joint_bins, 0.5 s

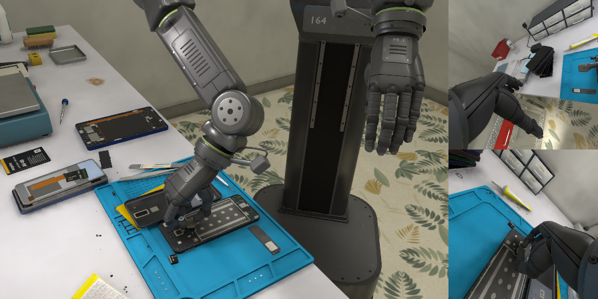R joints 95 30 -126 86 -122 70 -62, 602 -226 17, 0 -1 -100, 68 -73 1, 5, tips 14 26 91, 15 50 92, 6 38 53, -8 35 48, -18 34 43. L joints 115 22 -111 98 74 -67 82, 566 28 220, 0 0 -100, -100 0 0, 81, tips 13 10 103, 18 -89 104, 3 -90 105, -11 -90 102, -24 -88 86. Torso joints 628. Camera 1085 -55 502, -81 -19 -55, -23 97 0

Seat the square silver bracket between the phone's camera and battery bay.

126 127 128 125 128 128 129 0 128 128 128 128 128 128 128 128 128 128 128 128 128 128 128 128 128 128 128 128 128 128 255 128 128 128 128 128 128 128 128 128 128 128 128 128 128 128 128
